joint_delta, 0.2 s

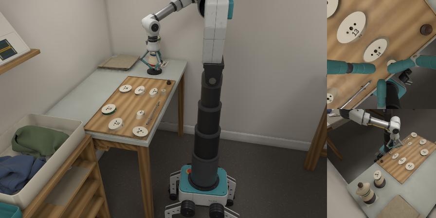R joints 81 80 -107 114 -103 67 29, 353 -362 960, 0 0 -100, -99 -13 0, 21, tips 0 -17 167, 14 9 167, -15 9 167. Torso joints 532. Base. Camera 60 1122 1652, 14 -83 -55, -99 -14 -3

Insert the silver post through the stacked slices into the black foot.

R479462496518470488585501t500500500i500500500m500500500 B500500500
